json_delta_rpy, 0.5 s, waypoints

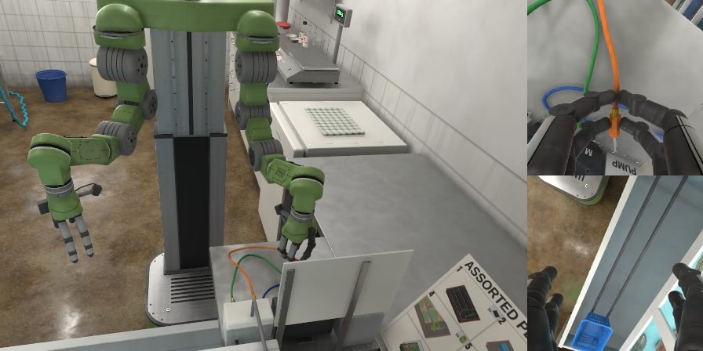R 443 -328 981, 0 0 -100, 90 44 0, 126, tips 18 -74 147, 18 74 147, -18 74 147, -18 -74 147. L 535 250 926, 1 0 -100, -49 87 0, 0, tips 18 9 145, 18 -6 145, -18 -11 145, -18 12 146. Base. Camera 1242 -55 1694, -80 22 -55, 21 97 8

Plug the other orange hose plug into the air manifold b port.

{"right": {"position": {"x": 0.3, "y": -0.4, "z": -0.3}, "index": {"index_x": 0.0, "index_y": -0.1, "index_z": 0.0}, "middle": {"middle_x": 0.0, "middle_y": -0.1, "middle_z": 0.0}, "ring": {"ring_x": 0.0, "ring_y": 0.1, "ring_z": 0.0}}, "left": {"position": {"x": 50.0, "y": -72.7, "z": -14.2}, "rotation": {"roll": 0.1, "pitch": -0.3, "yaw": -29.1}, "thumb": {"thumb_x": -0.1, "thumb_y": -31.9, "thumb_z": -22.0}, "index": {"index_x": 0.0, "index_y": 41.9, "index_z": -35.9}, "middle": {"middle_x": 0.0, "middle_y": 44.9, "middle_z": -34.9}, "ring": {"ring_x": 0.0, "ring_y": -45.9, "ring_z": -36.9}}}
